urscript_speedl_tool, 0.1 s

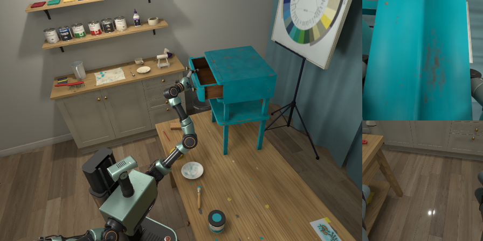R -344 1042 263, 47 53 -71, -84 2 -54, 126, tips 0 -75 146, 12 74 147, -12 74 147. L 38 777 1419, 72 -2 70, -2 -100 0, 79, tips 0 44 145, 12 -52 146, -12 -52 146. Camera 1324, -5 62 78, 100 9 0

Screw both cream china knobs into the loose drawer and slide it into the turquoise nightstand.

speedl(in_tool([0.000, 0.000, 0.000, 0.00, 0.00, 0.00]), a=5) # right
rq_move(0) # right
set_thumb([0.000, 0.000, 0.000]) # right
set_index([0.000, 0.000, 0.000]) # right
set_middle([0.000, 0.000, 0.000]) # right
speedl(in_tool([-0.021, -0.011, 0.018, 0.00, 0.00, 0.00]), a=5) # left
rq_move(125) # left
set_thumb([0.000, 0.000, 0.000]) # left
set_index([0.000, 0.000, 0.000]) # left
set_middle([0.000, 0.000, 0.000]) # left
